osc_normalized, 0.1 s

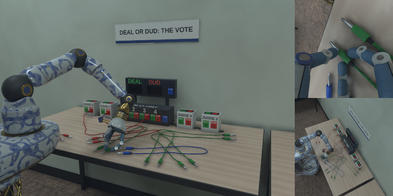R 313 -235 16, -62 8 -78, 77 -10 -63, 22, tips 0 -21 146, 16 7 145, -17 6 145. Base. Camera -569 -875 489, 88 43 -21, 44 -90 -2

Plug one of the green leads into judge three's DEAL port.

[0.000, 0.000, 0.000, 0.000, 0.000, 0.000, 0.75, 0.000, 0.021, -0.013, -0.024, -0.013, -0.017, 0.030, -0.013, -0.017, 0.000, 0.000, 0.000]
